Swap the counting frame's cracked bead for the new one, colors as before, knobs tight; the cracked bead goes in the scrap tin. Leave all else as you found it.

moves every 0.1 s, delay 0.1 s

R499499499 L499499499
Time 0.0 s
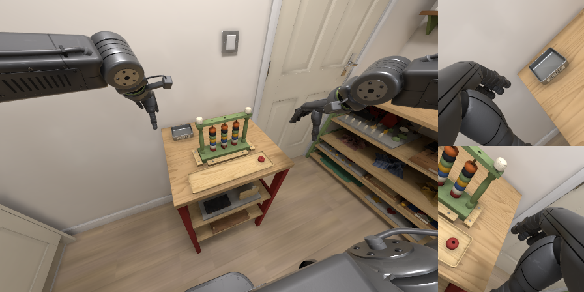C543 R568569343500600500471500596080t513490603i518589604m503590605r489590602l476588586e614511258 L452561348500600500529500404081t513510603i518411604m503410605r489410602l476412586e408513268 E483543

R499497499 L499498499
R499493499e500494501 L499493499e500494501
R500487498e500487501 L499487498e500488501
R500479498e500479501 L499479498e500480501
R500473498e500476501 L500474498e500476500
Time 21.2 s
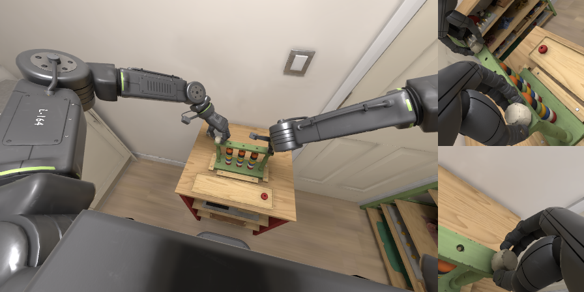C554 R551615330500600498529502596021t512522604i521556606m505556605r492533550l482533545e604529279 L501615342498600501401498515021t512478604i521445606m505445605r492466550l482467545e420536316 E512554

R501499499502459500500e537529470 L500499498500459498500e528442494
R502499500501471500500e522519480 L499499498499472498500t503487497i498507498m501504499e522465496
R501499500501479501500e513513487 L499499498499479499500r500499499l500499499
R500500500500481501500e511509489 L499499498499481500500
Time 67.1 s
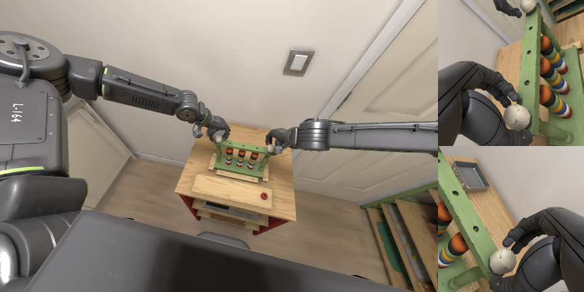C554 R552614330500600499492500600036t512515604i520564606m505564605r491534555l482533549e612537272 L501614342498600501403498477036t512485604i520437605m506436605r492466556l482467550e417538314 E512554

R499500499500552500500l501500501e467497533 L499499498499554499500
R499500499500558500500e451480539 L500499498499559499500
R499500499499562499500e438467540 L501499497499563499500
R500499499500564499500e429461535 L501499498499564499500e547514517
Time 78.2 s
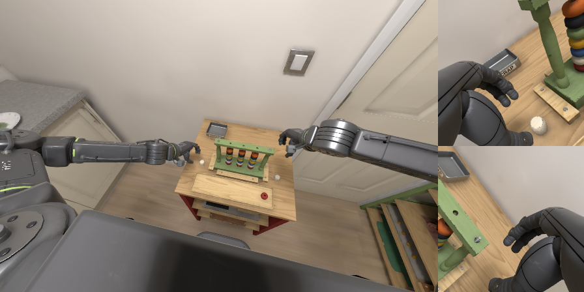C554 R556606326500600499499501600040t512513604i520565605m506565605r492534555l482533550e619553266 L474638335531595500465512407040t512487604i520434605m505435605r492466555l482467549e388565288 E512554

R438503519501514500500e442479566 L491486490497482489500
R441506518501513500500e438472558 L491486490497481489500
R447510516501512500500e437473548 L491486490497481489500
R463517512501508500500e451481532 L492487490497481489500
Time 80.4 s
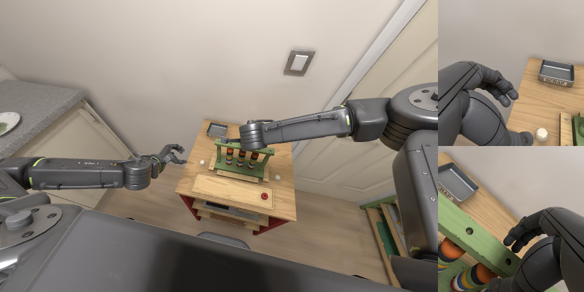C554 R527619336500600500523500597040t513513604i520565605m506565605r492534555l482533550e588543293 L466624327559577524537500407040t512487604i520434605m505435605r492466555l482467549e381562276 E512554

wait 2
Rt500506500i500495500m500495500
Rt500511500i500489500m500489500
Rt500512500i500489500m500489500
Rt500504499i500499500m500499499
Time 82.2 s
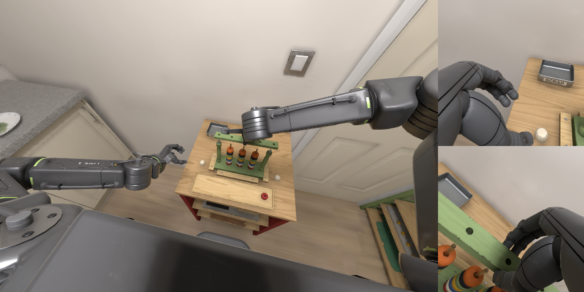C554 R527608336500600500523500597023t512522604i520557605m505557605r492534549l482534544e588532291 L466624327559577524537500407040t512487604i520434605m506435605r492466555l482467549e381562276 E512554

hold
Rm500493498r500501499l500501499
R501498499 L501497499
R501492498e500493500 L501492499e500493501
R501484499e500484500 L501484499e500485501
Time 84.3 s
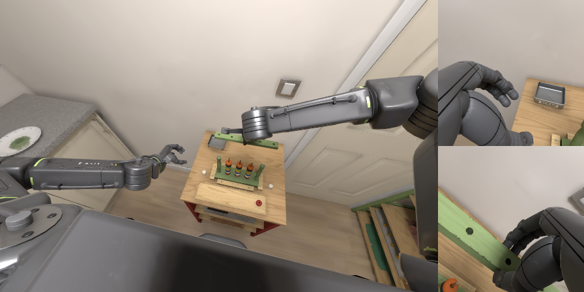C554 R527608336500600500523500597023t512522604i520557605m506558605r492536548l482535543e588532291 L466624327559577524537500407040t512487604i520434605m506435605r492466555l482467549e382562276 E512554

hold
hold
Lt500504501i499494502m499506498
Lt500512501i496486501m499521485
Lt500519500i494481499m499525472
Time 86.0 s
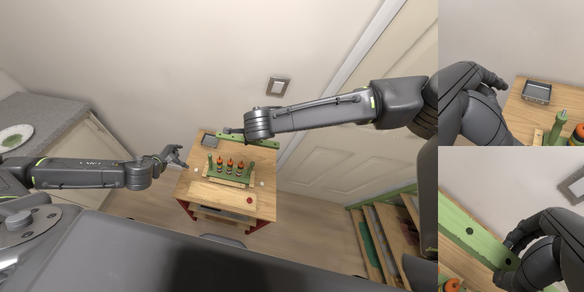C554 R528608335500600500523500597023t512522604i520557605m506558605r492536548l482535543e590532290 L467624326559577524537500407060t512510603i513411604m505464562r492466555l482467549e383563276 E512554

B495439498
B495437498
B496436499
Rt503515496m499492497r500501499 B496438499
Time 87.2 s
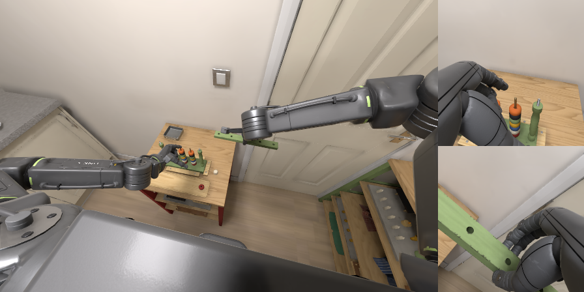C554 R526608336500600500523500597023t513522604i520557605m505557605r492536547l482535543e587532292 L465623327559577524538500407060t512510603i513411604m505464562r492466555l482467549e380562276 E512554

hold
hold
hold
hold
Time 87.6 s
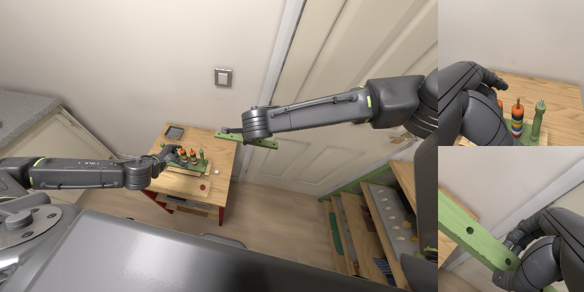C554 R527608335500600500523500597023t513522604i520557605m505557605r492536547l482535543e588532291 L466624326559577524537500407060t512510603i513411604m505464562r492466555l482467549e382562276 E512554

hold
Le499506495
Le498509492
Le499511491
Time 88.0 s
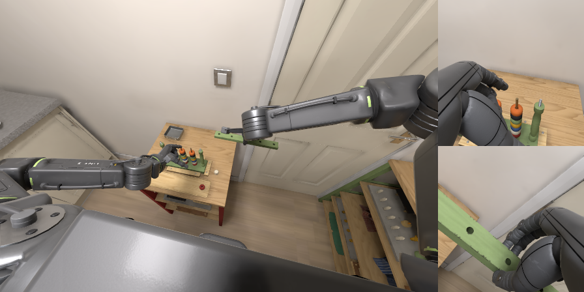C554 R527608335500600500523500597023t513522604i520557605m505557605r492536547l482535543e588532291 L466624327559577524537500407060t512510603i513411604m505464562r492466555l482467549e381564275 E512554

Le499511491
Le500512491
Le499512490
Le500513489
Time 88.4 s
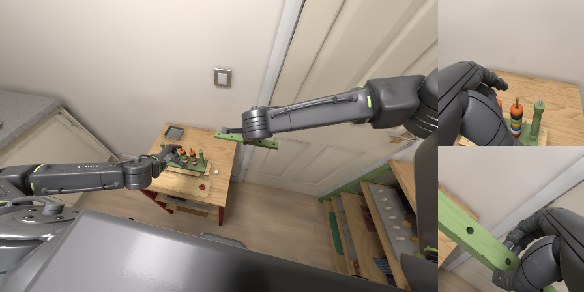C554 R527608335500600500523500597023t513522604i520557605m505557605r492536547l482535543e588532291 L466624327559577523537500407060t512510603i513411604m505464562r492466555l482467549e381568271 E512554

Le500515487
Le501518485
Le502522482
Le504526479
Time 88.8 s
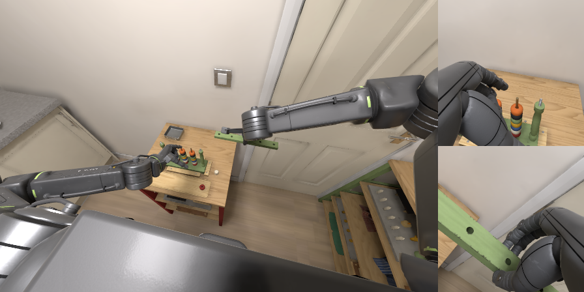C554 R527608335500600500523500597023t513522604i520557605m505557605r492536547l482535543e588532291 L466624326559577523537499407060t512510603i513411604m505464562r492466555l482467549e381573266 E512554

Le506530475
Le509535471
Le514540467
Le519543464
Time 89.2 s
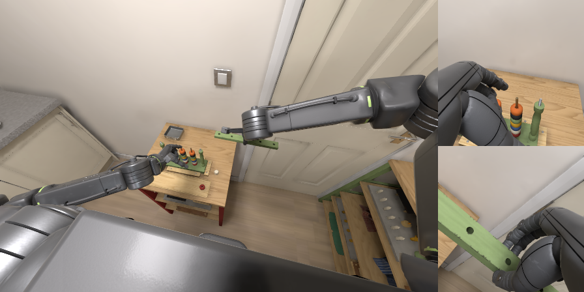C554 R527608336500600500523500597023t513522604i520557605m505557605r492536547l482535543e588532291 L466623327559577523537499407060t512510603i513411604m505464562r492466555l482467549e383584256 E512554

Le526546462
R503500498 L500500499501498500500t500492501i500503501e530545464
R511503494 L498504501501495500500t500486501i500508501e529537472
R521507491 L496508504501490500500t500484501i500511501
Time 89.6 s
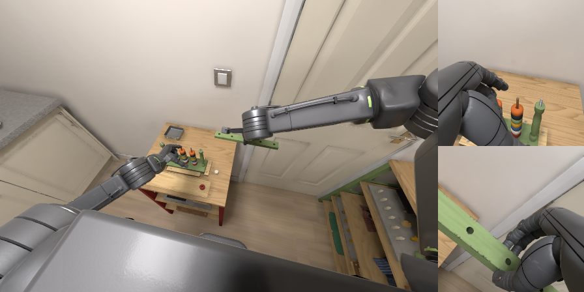C554 R528608335500600500523500597023t513522604i520557605m505557605r492536547l482535543e589532291 L465624327559577525539500408051t512503604i513415605m505464562r492466555l482467549e392599244 E512554

R529510488 L494513506501484500500t500487500i500512500
R534512486 L492517508501480499500t500487500i500512500
R536513485e529505482 L491519508501478499500t500493500i500513500
R536512484e529504480 L491519509501478500500i500502500
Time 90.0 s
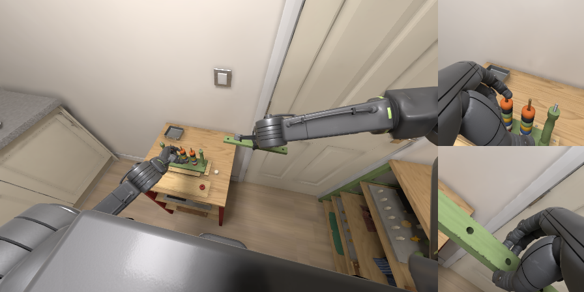C554 R539612331500600500523500597023t513522604i520557605m505557605r492536547l482535543e598534285 L462630330553576538558500418028t512488604i513431605m505464562r492466555l482467549e403609238 E512554

R535512484e528505479 L491519509501477500500t501493499i501505500m500500499
R535512485e527506478 L490519509501477500500t501500500i500503500m500499500
R535513485 L490520509502477499500t501500500m500500501
R534512486e529513473 L490519510502478499500t500494499i500509499m500500499r500500499l501500499
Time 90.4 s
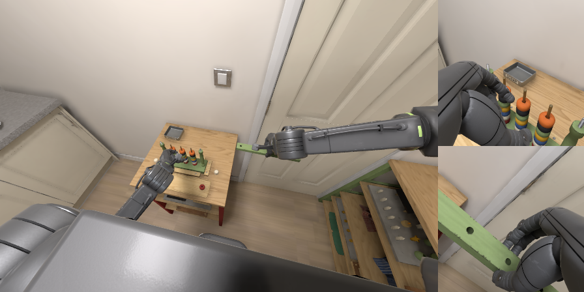C554 R551617326500600500522500597023t513522604i520557605m505557605r492536547l482535543e608537278 L458637335541575552578500438024t513485604i513435605m505463562r492466555l482467549e417618235 E512554

R530511486t500515496i500493498e527517473 L490519510501478500500t500499500i500502500m500501500r500500501l500500501e544518498
R524509489 L490519510501477500500t500493499i501507499m500500499r500500499l500499500e545516502
R515505492 L491519509501477500500t500503501i500497501m500500501r500500501l500500501
L491519509501479499500
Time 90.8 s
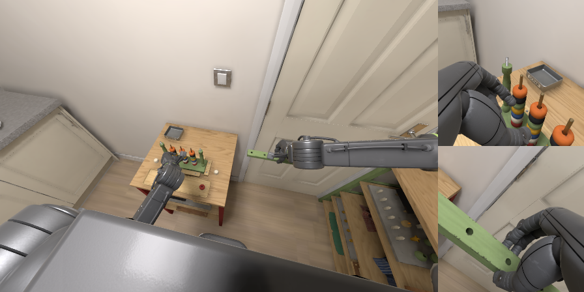C554 R560621322500600500522500597023t512522604i520557605m506558605r492536547l482535543e615541270 L454644339526574562592501461016t513481604i513441605m505464562r492466555l482467550e431624235 E512554

L492516508501483499500
L493511506501487500500
L496506502500492500500
R499499499 L498502500
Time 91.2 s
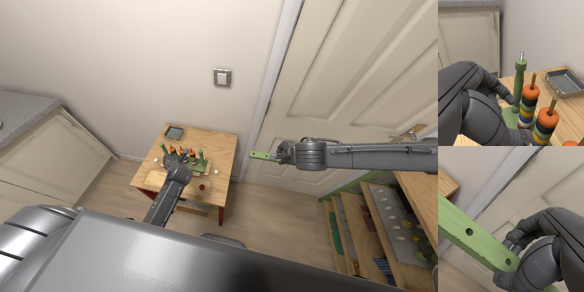C554 R561621322500600500523500597023t512522604i520557605m506558605r492536547l482535543e616541269 L451648341515573566598500478022t513484605i513437606m505464562r492466555l482467550e440626237 E512554

L499500499500499500500
hold
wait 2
Rt502515496
R499500500 L499500499
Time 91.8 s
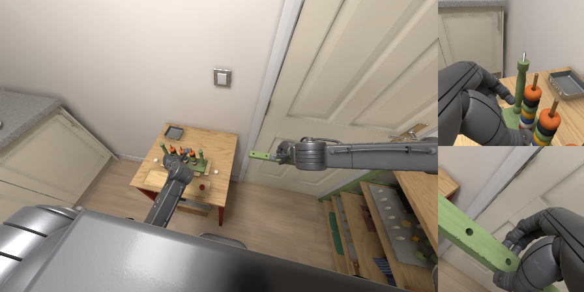C554 R561621322500600500523500597023t512522604i520557605m506558605r492536547l482535543e616541269 L451649342514573566598500479022t513484605i513437606m505464562r492466555l482467550e440626237 E512554

R498500500 L498500500
hold
hold
L499499499
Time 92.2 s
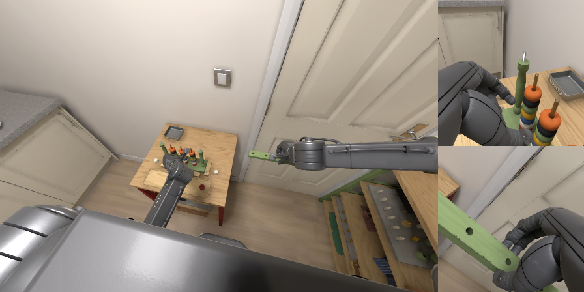C554 R560621322500600500523500597023t512522604i520557605m506558605r492536547l482535543e616542269 L451649342514573566598500479022t513484605i513437606m505464563r492466555l482467550e440626237 E512554

hold
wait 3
L500505504
L502512512
L503517520
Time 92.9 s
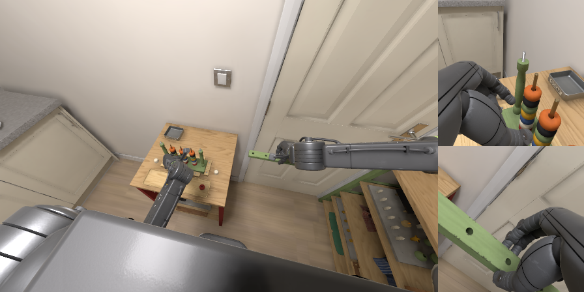C554 R560621322500600500523500597023t512522604i520557605m506558605r492536547l482535543e616542270 L451651344514573566598500479022t513484605i513437606m505464563r492466555l482467550e441626239 E512554

Rt503515495 L504518525
L505516525e506502526
L504513523
L503508517
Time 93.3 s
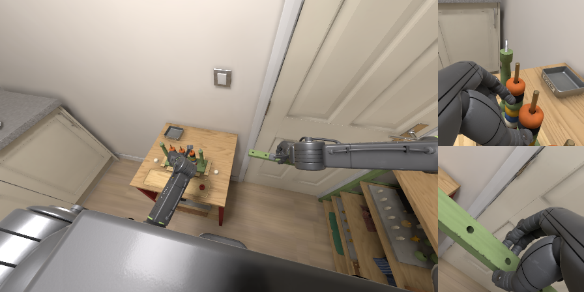C554 R560621322500600500523500597023t513522604i521558605m506558605r492536547l482535543e615542269 L453657352514573566598500479022t513484605i513437606m505464563r492466555l482467550e443627247 E512554

L501504509
hold
hold
Lt500498500i500502500
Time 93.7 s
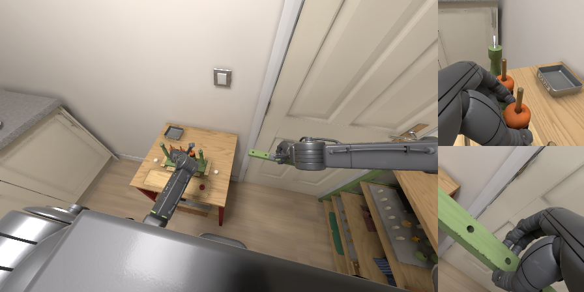C554 R560621322500600500523500597023t513522604i521558605m506558605r492536547l482535543e616541269 L453658355514573566598500479022t513484605i513437606m505464563r492466555l482467550e444627250 E512554

Lt500494500i500506500
Rt501515496i499492498 Li500507500
Lt500495500i500507500
Lt500498500i500504499
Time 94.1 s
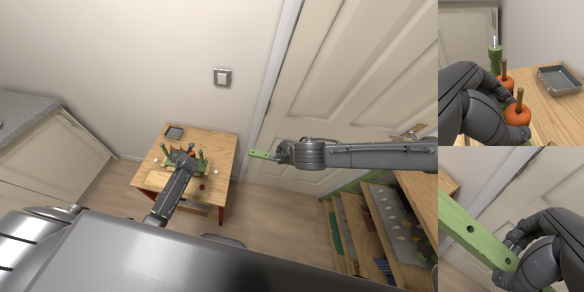C554 R560621322500600500523500597023t513522604i521558605m506557605r492536547l482535543e616542269 L453658355514573566598500479016t513480605i513441606m505464563r492466555l482467550e444627250 E512554

Lt500493499i500508498m500500499r500500499l500500499
Lt500489497i501512496m500500497r500500497l501500498
Lt501487496i502514496
Lm500500497l501500498
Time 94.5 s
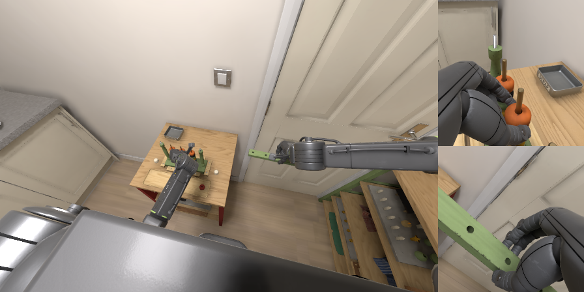C554 R560621322500600500523500597023t513522604i521557605m506557605r492536547l482535543e616541269 L453658355514573566598500479014t513479605i513442605m505463560r492466553l483467549e444627250 E512554

L500492498m500500497r500500498l501500498
L500482498r500500498
L500468499m500500497r500500498l500500498
L500457499e499500506
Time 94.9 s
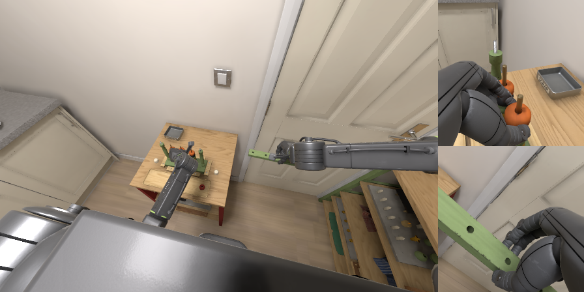C554 R560621322500600500523500597023t513522604i521557605m506557605r492536547l482535543e616541269 L453653355514573566598500479014t513479604i513442605m505463557r492466551l483467546e444627249 E512554

L498459488m500500497r500500498l500500498e496500497
Rt500515496 L494471472e492499481
L491495460e488498464
L488518456501499500500m500499498r500499498l500499499e486496456
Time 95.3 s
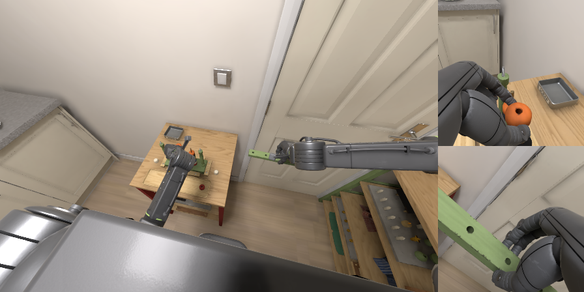C554 R560621322500600500523500597023t513522604i521557605m506557605r492536547l482535543e615541269 L452642347514573566598500479014t513479604i513442605m505463554r492466549l483467545e441626244 E512554

L486538463e487494460
L486552473e486494472
L487560482e480494487
L488562485e483496495
